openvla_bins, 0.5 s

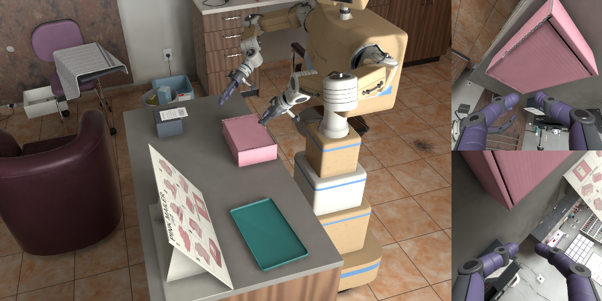R -18 -208 1754, -58 80 -16, 0 -19 -98, 22, tips 0 -20 146, 0 19 146. L 143 -124 1595, -43 32 85, -48 71 -51, 20, tips 0 18 146, 0 -18 146. Base. Camera 1924, -5 -79 -61

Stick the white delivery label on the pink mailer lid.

98 115 144 110 197 143 44 128 128 128 128 128 128 128 128 128 128 128 128 41 128 128 128 128 128 128 128 128 128
